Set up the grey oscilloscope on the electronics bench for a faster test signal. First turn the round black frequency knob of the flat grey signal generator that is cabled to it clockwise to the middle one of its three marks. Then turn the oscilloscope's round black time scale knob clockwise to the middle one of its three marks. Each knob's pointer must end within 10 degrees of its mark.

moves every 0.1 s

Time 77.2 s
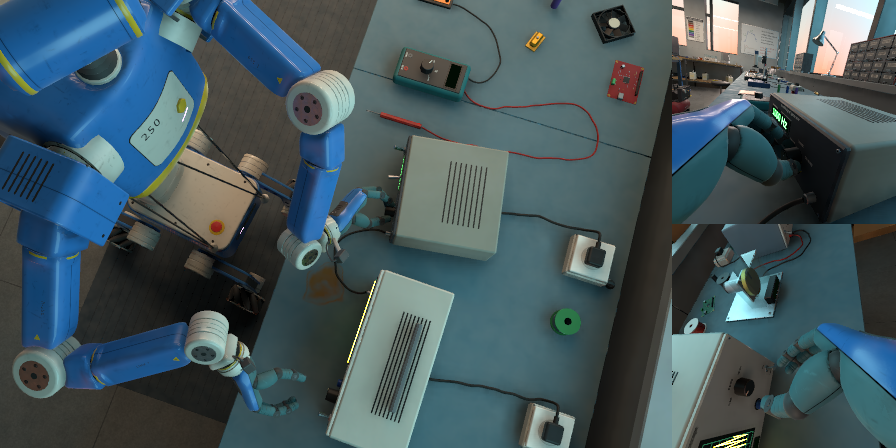C577 R479808244587549501472550418045t515517624i521576625m504577626e365793256 L525830340583556501484525404014t515468624i521438625m504439625e490754371

R505500501t500504500i500498500m500498499 Lt502484495i500511497m500505498
R511502500t500510499i500494499m500496499 Lt500499500i500501500m500501500
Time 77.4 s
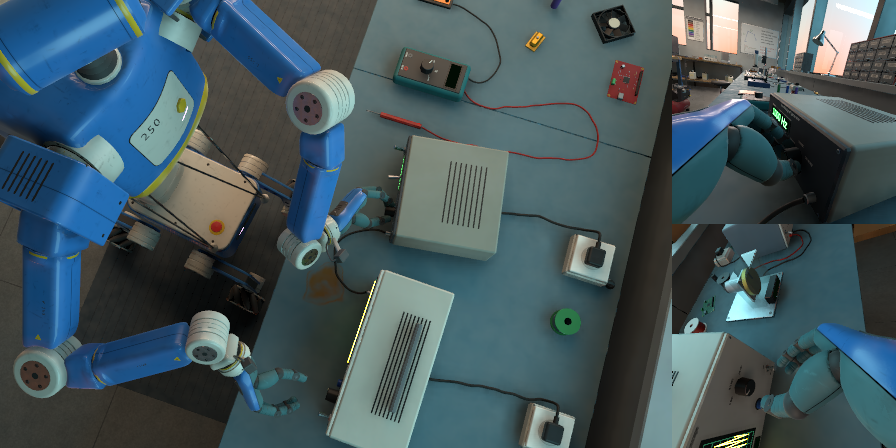C577 R480808244587549501472550418042t515519624i521575625m504576625e365794256 L525830340583556501484524404015t515468625i521437626m504439625e490754371

R518505500t500504500i500498500m500498500 Lt500502500i500498500m500498500
R522505499t500509498i500494499m500496499 L499498502t500504500i500496500m500496500
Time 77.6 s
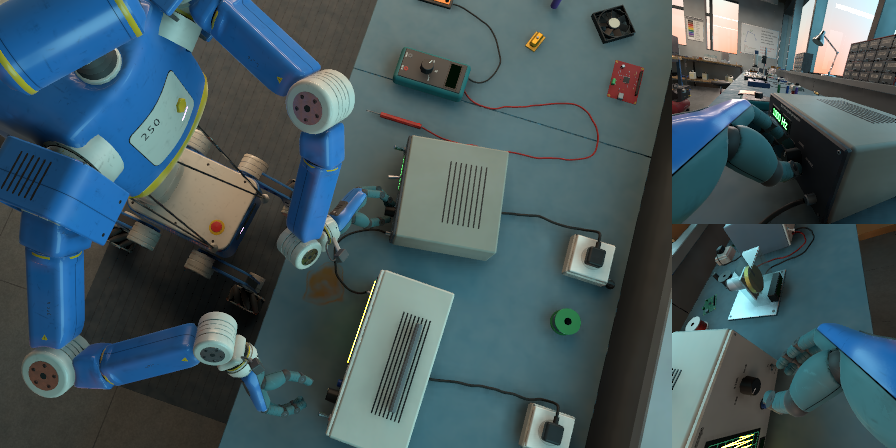C577 R483810244587549501472550418035t515523624i521573625m504574625e368795256 L525830340583556501484524404019t515470625i521436626m504437626e490754371

R523507499500500501500t500496500i500502500m500501500 L497498502500501500500t500510499i500490499m500490499
R522506498t500497500i500501500m500501500 L493497502t500502500i500498500m500498500
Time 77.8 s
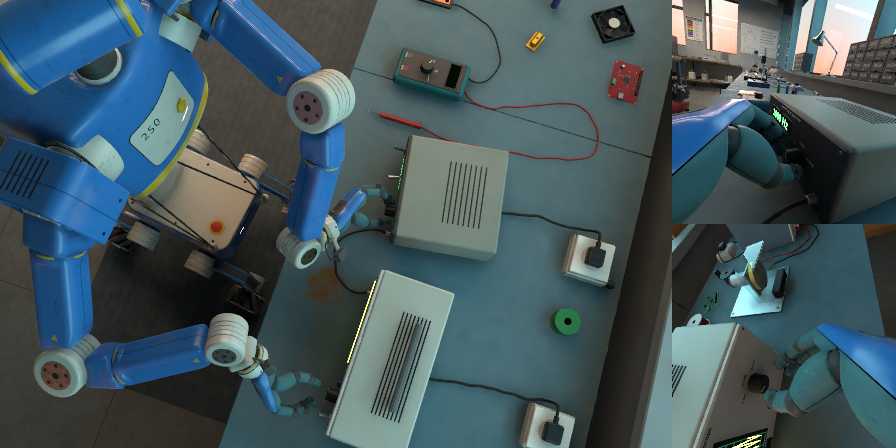C577 R488811244587550501472550418034t515524623i521572625m504573625e373796257 L524830340583556500484525404028t515475624i521431625m504432625e490753371

R519505499t500501500i500499500m500499500 L485494502t500510500i500489500m500489500
R516504499t500502501i500497501m500496501 L477490503t500515500i500485500m500484500
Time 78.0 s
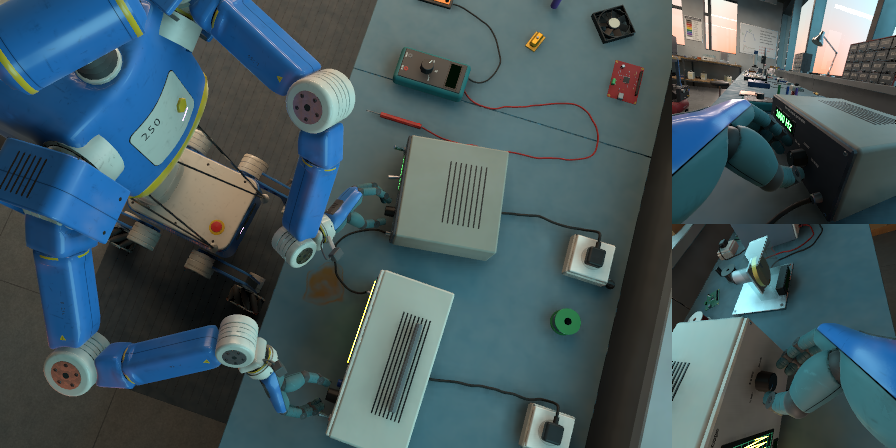C577 R492813243586550501472550418034t515523624i521572625m504573625e377797257 L521829340583556500483524404036t515478625i521427626m504428625e490753371

R512502499t500503501e510503501 L467484504e491483490
R508501500t500502501i500496501m500496501e508500500 L460479505e482471482
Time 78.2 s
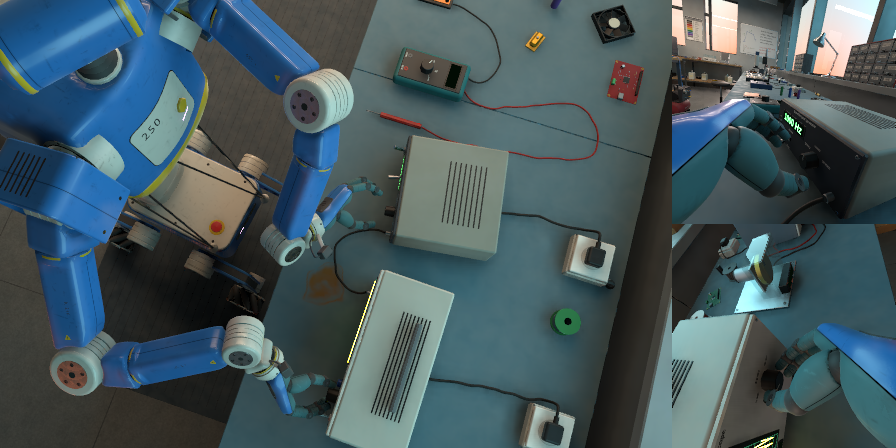C577 R494813243586550501472550418031t515525624i521570626m504570626e379798258 L515826341583556500483524405057t514489625i521417625m504417625e489750370

R505499500t500504500i500494500m500494500e505499499 L460477505e478468480
Rt500505500i500493500m500494500 L466479505t501501500e480473484
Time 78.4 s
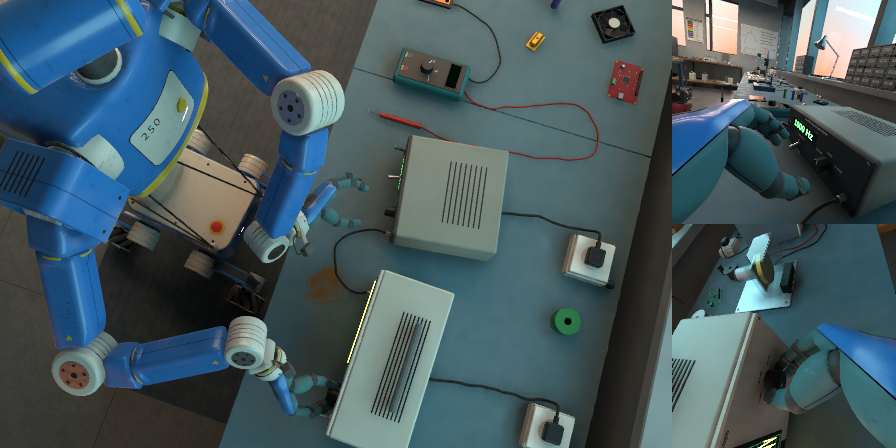C577 R495814243586550501472550418027t515526625i521568626m504568626e381798257 L509823341583556499483524405060t514490624i521416625m504416625e485744366

R501498501t500505500i500493500m500494500 L479486504e487485490
Rt500499500m500494500 Le493493495
